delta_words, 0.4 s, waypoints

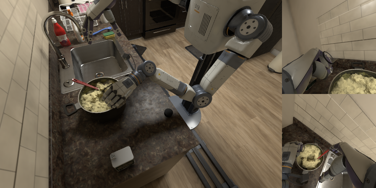R -147 265 485, 0 100 0, -92 0 -39, 96, tips 15 -12 123, 21 106 124, 4 106 125, -13 107 122, -28 104 102. L -159 459 328, -72 64 -27, 25 60 76, 0, tips 15 -39 121, 21 -54 123, 4 -47 121, -12 -52 122, -27 -63 109. Camera 648, -2 79 61, 100 2 0

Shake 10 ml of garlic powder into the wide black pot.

R right 0 L left 1 down 4 tipnear 7 tipright 7t500480492i499511496m500501499r500500500l500505499
